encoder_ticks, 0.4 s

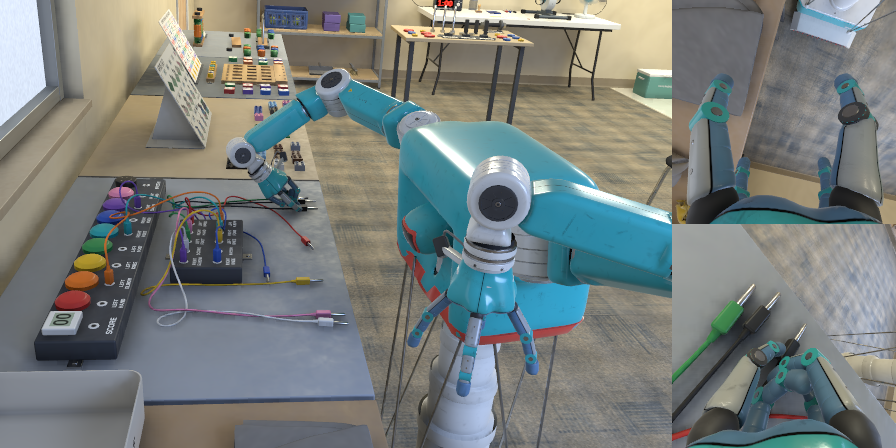R joints 72 87 -98 85 110 -101 -83, 279 -555 794, -71 1 -71, 0 100 0, 8, tips 0 -7 125, -12 0 96, 0 14 123, 18 0 75. L joints 94 129 -68 131 -59 100 -94, 234 458 1025, 0 0 -100, -50 -87 0, 126, tips 0 73 123, 73 0 123, 0 -73 123, -73 0 123. Torso joints 341. Base. Camera 577 1105 1506, -22 -89 -41, -98 21 6
2863,3035,929,3012,3300,899,1102,8,0,-7,125,-12,0,96,0,14,123,18,0,75,3122,3517,1277,3540,1381,3185,982,126,0,73,123,73,0,123,0,-73,123,-73,0,123,341,0,0,2048

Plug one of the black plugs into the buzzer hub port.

2917,3066,918,3045,3311,868,1117,0,0,16,110,-18,0,84,0,-9,109,17,0,80,3121,3519,1275,3541,1380,3183,981,126,0,73,123,73,0,123,0,-73,123,-73,0,123,341,0,0,2048
